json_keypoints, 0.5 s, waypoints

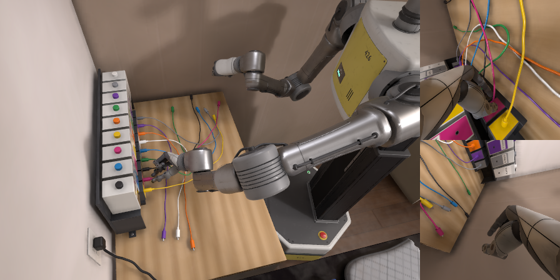R 512 -284 182, 2 -67 -75, 100 3 0, 11, tips 15 31 134, 16 70 136, 7 47 80, -11 44 71. L 753 180 57, 76 40 -51, -25 91 34, 8, tips 16 -33 134, 17 -67 135, 7 -47 77, -11 -44 67. Base. Camera 568 691 966, -2 -61 -79, -100 -3 4
{"right": {"points": [509.2, -204.1, 271.3, 496.1, -284.4, 181.8, 527.4, -283.5, 181.9], "thumb": [15.4, 31.3, 134.3], "index": [16.3, 70.3, 135.6], "middle": [6.7, 47.2, 79.8], "ring": [-10.7, 43.6, 70.8]}, "left": {"points": [661.2, 132.6, 118.5, 749.1, 193.0, 61.9, 756.0, 168.0, 52.6], "thumb": [15.7, -33.4, 134.2], "index": [17.0, -67.1, 135.2], "middle": [7.2, -47.3, 76.8], "ring": [-10.8, -44.3, 67.5]}, "base": [0.0, 0.0, 0.000]}

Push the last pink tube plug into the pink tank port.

{"right": {"points": [516.0, -186.5, 271.1, 493.6, -265.2, 181.9, 524.9, -267.6, 181.7], "thumb": [15.2, 31.4, 134.3], "index": [15.9, 70.5, 135.6], "middle": [6.6, 47.4, 80.0], "ring": [-11.2, 43.5, 70.7]}, "left": {"points": [612.7, 122.3, 162.5, 694.7, 189.8, 104.4, 705.2, 161.1, 94.8], "thumb": [15.5, -30.5, 134.3], "index": [16.4, -70.7, 135.6], "middle": [6.2, -47.4, 80.0], "ring": [-10.7, -43.3, 71.2]}, "base": [0.2, 0.0, 0.000]}
